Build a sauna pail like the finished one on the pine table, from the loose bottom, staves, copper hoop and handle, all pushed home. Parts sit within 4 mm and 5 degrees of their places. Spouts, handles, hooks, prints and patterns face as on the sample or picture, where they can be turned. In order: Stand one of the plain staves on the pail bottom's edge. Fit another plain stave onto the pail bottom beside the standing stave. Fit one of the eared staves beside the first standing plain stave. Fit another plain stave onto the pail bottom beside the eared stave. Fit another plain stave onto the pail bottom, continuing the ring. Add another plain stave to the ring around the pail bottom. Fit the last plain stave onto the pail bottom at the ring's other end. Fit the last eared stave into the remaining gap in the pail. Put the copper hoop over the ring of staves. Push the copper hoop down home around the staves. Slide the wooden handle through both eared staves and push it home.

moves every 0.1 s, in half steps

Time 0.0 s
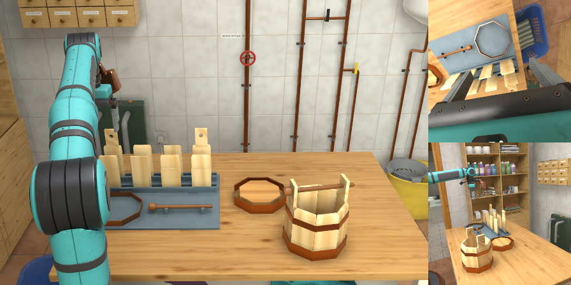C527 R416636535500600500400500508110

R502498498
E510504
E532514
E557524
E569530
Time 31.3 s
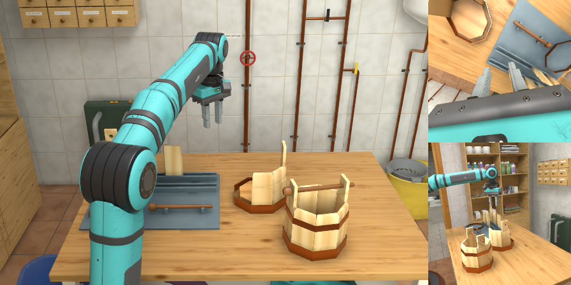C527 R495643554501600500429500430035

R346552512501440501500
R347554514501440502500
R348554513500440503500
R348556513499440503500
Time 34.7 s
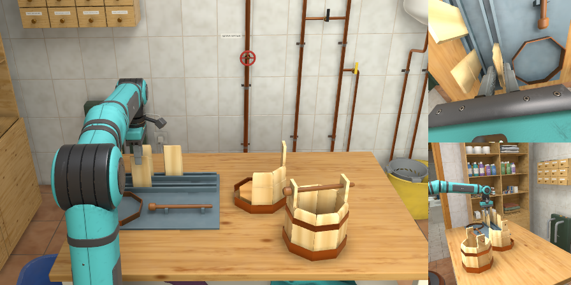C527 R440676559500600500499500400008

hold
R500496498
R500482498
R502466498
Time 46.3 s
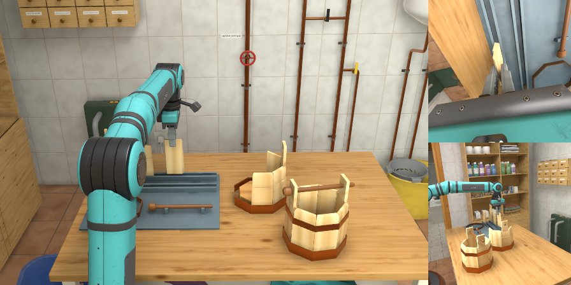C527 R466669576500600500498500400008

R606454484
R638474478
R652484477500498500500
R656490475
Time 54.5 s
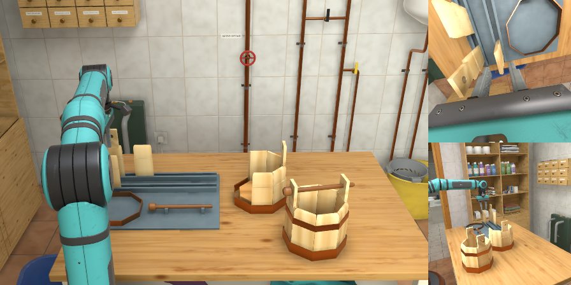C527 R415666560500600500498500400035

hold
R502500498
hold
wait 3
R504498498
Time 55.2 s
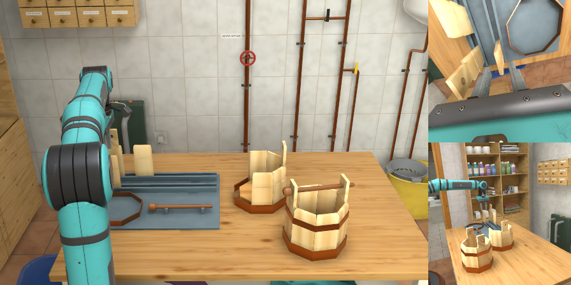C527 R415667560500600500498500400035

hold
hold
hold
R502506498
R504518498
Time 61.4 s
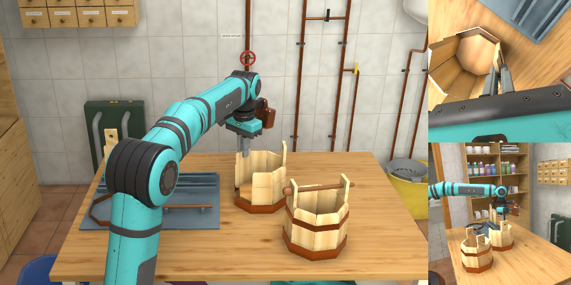C527 R522673560500600501430500571008

R499546499
R499542499
R499530499
R497526500
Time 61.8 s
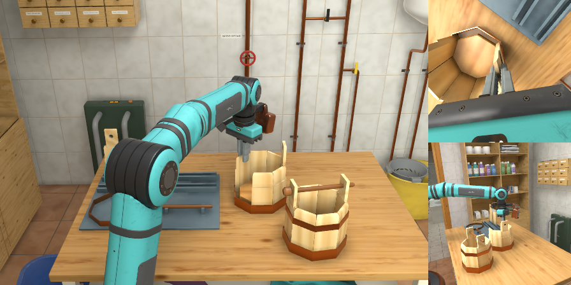C527 R522676560500600502430499571008

R499516499499500501500
R499502496501500504500
R501490493503500506500
R501480493504500504500
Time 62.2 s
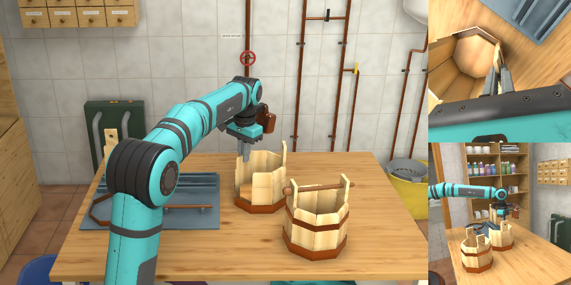C527 R523676560499600502430498571008

hold
R499482496501500501500
hold
R497492497
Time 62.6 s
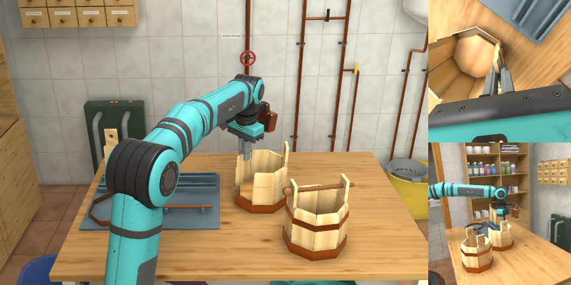C527 R523674560498600503430496571008

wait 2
R496500499
R494508500499502499500
R493514501497502497500
R493516504496500496527
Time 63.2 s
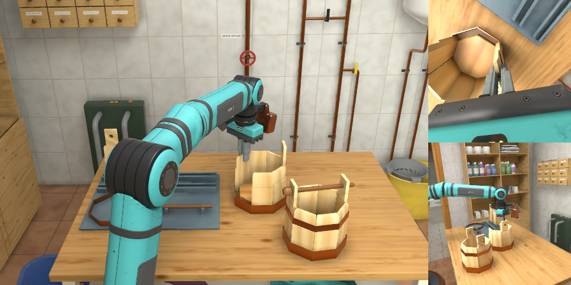C527 R522676560499600502430497572008

R494512503497500497500
hold
hold
R497494497
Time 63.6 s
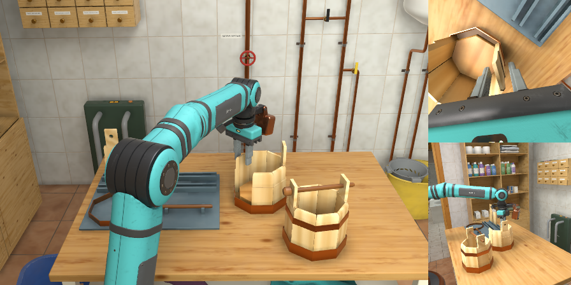C527 R522678560500600501430499572035

R499482499
R499466499
R499432499
R497400497
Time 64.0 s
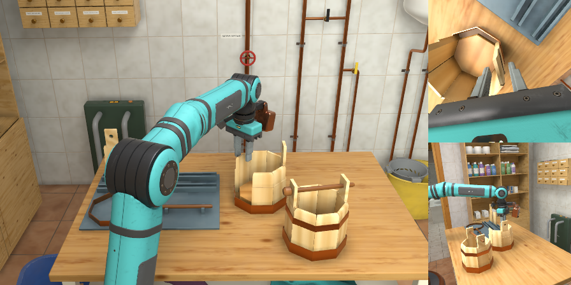C527 R522673560500600501430499572035

R496374499
R489368500500502500500
R470386505500508500500
R444414509500516500500
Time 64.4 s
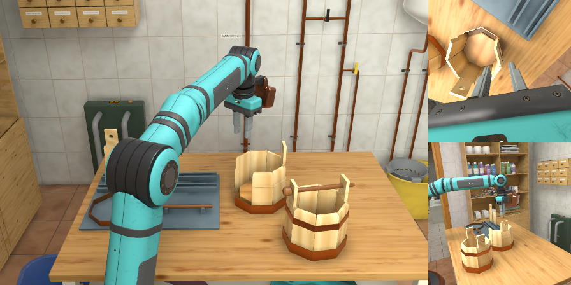C527 R521652561500600501431499573035

R410452517500524500500
R381484522500532500500
R363510527500536500500
R356526529500540500500
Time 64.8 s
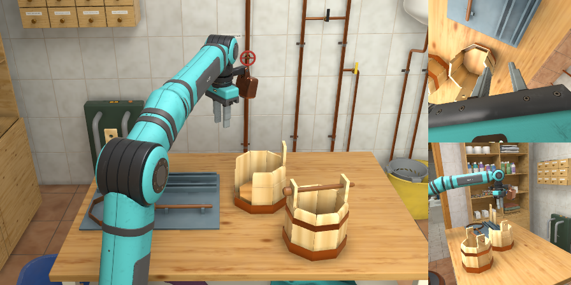C527 R503647564500600501445499583035

R354534528499540502500
R352536528499540502500
R353536527499538502500
R354536527500540500500
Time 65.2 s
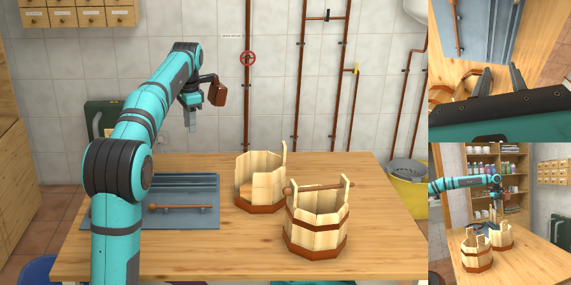C527 R481652569500600500464500593035

R356538528500540500500
R361536528500538500500
R372532525500534502500
R387528520500530502500
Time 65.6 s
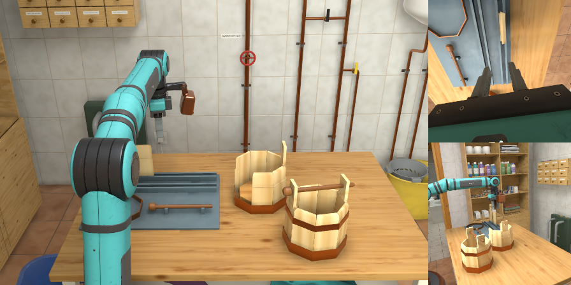C527 R456659574501600500487500599035

R414526515500524502500
R439522512500518502500
R466522507
R484520502
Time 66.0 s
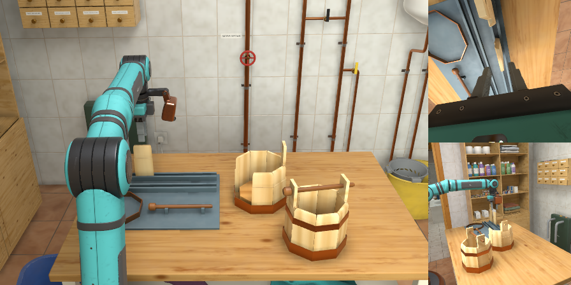C527 R440665578500600500501500600035

hold
R502504496
hold
R502498498
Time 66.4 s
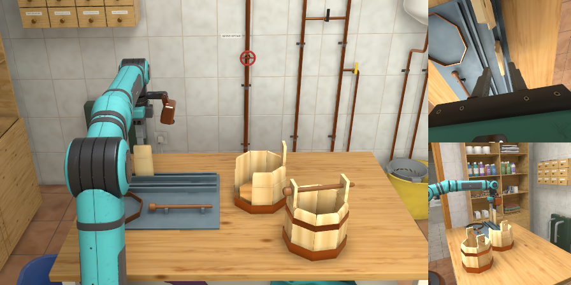C527 R440667577500600500502500600035

hold
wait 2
R502496498
R504496498
hold
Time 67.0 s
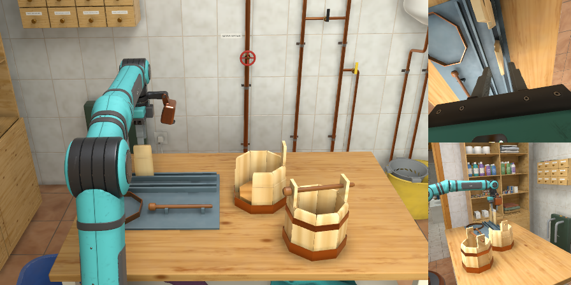C527 R440667578500600500502500600035

R502498498
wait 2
R498506498
R498518500502500500500
R498534500
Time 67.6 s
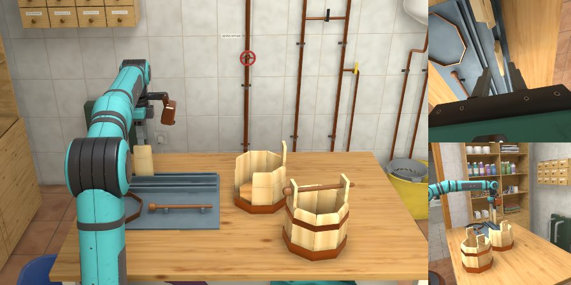C527 R440668578500600500502500600035

R498544498
R498540498
R500530498
hold
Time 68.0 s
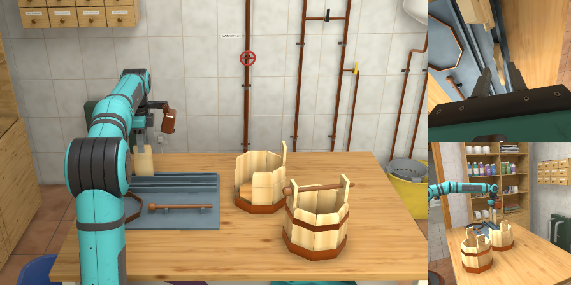C527 R440675578500600500502500600035

R502504498500500500465
hold
hold
hold
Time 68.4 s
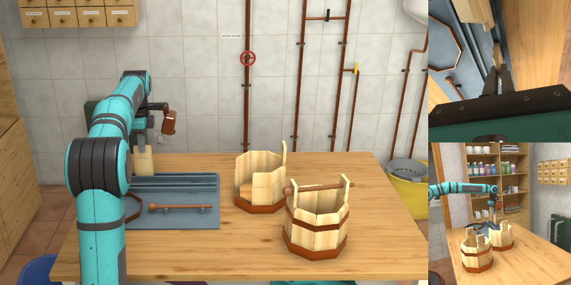C527 R440676578500600500502500600008

R500496498
R500484498
R502468498
R508446494500502500500
R522434488500506500500
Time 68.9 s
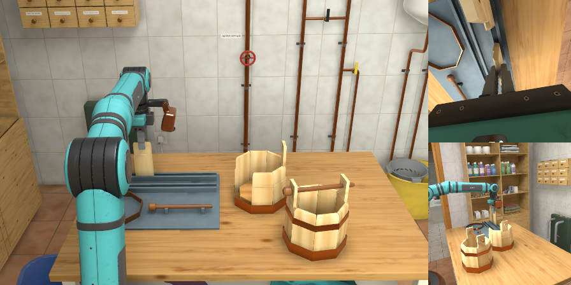C527 R440672578500600500502500600008

R553440469500514500500
R585454454500524500500
R613474438500532500500
R629484432500536500500
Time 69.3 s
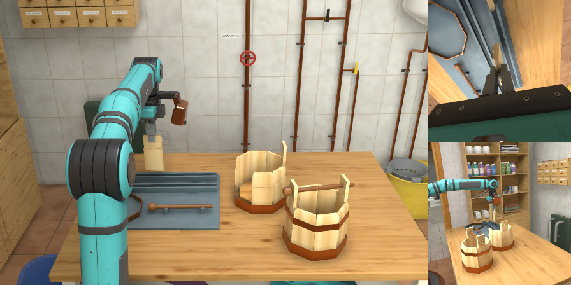C527 R452663571500600500514500599008

R635490429500538498500
R639492428500538498500
R638494425499538498500
R638492426499540498500
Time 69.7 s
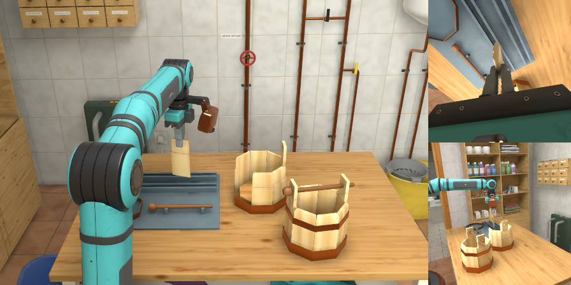C527 R476662559500600500536500593008

R636492426499540498500
R636492427499540498500
R632494429499538498500
R625494432499536498500
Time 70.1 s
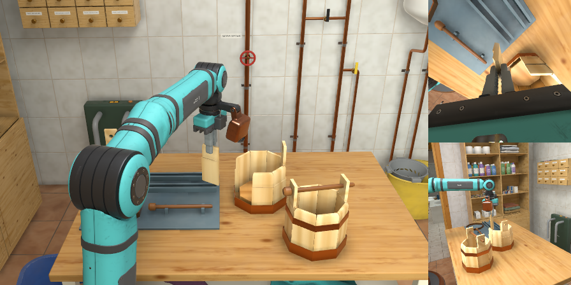C527 R500661547500600500557500582008

R608500442499530498500
R587506452500524500500
R556514467500516500500
R532518481499510499500
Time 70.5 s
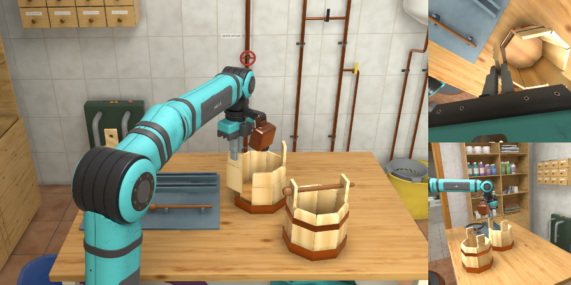C527 R516663538499600500570500572008

R513512490
hold
hold
hold
